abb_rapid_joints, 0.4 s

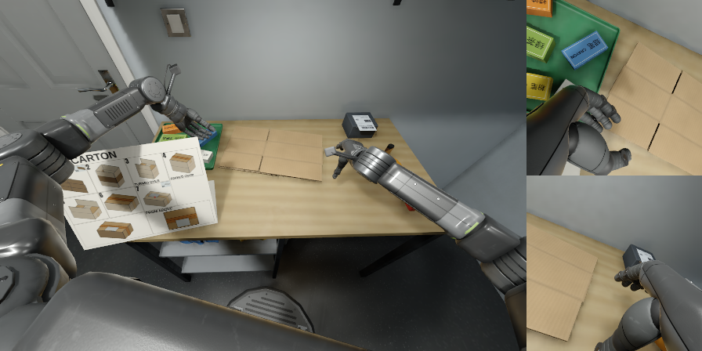R joints 55 36 -69 96 19 -58 72, 581 -124 132, 26 16 -95, 96 -5 26, 96, tips 15 -12 123, 21 106 124, 4 106 125, -13 107 122, -28 104 102. L joints 69 57 -71 69 99 -62 73, 572 338 189, 5 -83 -56, -56 -49 67, 36, tips 15 -21 125, 21 -73 126, 3 -72 125, -13 -73 122, -27 -75 110. Torso joints 379. Base. Head 14 52. Camera 60 19 645, 60 15 -78, 24 -97 0
T_ROB_R: MoveAbsJ [55.1,36.0,-69.0,95.7,19.2,-58.2,71.7], vmax, fine, tool0;
T_ROB_R: g_MoveTo 96.0;
T_ROB_R: Set_thumb [15.0,-12.1,123.1];
T_ROB_R: Set_index [21.1,105.7,124.2];
T_ROB_R: Set_middle [4.0,106.4,125.3];
T_ROB_R: Set_ring [-12.5,106.8,121.6];
T_ROB_R: Set_little [-28.2,104.4,102.2];
T_ROB_L: MoveAbsJ [69.5,57.1,-71.3,69.0,98.9,-61.6,73.2], vmax, fine, tool0;
T_ROB_L: g_MoveTo 36.3;
T_ROB_L: Set_thumb [15.2,-21.0,124.8];
T_ROB_L: Set_index [21.0,-72.6,125.8];
T_ROB_L: Set_middle [3.5,-71.8,125.1];
T_ROB_L: Set_ring [-12.5,-72.9,121.9];
T_ROB_L: Set_little [-27.2,-74.5,109.6];
Set_torso [379.0];
Set_base [0.0,0.0,0.0];
Set_head [13.7,51.7];

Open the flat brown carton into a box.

T_ROB_R: MoveAbsJ [54.7,37.0,-68.8,98.1,18.6,-59.2,72.5], vmax, fine, tool0;
T_ROB_R: Set_thumb [14.9,-12.0,123.1];
T_ROB_R: Set_index [21.1,105.6,124.2];
T_ROB_R: Set_middle [3.9,106.3,125.3];
T_ROB_R: Set_ring [-12.6,106.7,121.6];
T_ROB_R: Set_little [-28.2,104.3,102.2];
T_ROB_L: MoveAbsJ [69.4,58.8,-71.2,72.0,98.7,-61.2,74.6], vmax, fine, tool0;
T_ROB_L: g_MoveTo 36.4;
T_ROB_L: Set_thumb [15.1,-20.6,124.8];
T_ROB_L: Set_index [20.9,-72.9,125.7];
T_ROB_L: Set_middle [3.5,-72.0,125.2];
T_ROB_L: Set_ring [-12.5,-73.1,121.9];
T_ROB_L: Set_little [-27.2,-74.7,109.6];
Set_base [52.0,11.2,-2.9];
